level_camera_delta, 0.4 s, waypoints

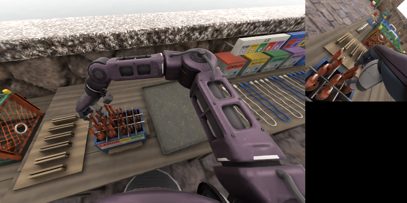R -228 346 210, 2 100 -4, -94 0 -35, 22, tips 14 16 105, 12 63 105, 5 38 54, -8 35 48, -18 35 44. Base. Head -1 50. Camera 522, 0 77 64, 100 0 0

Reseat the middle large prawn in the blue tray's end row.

R500498500500500500505t499495500i500503500m500499507r500500504l501498505 B500500500
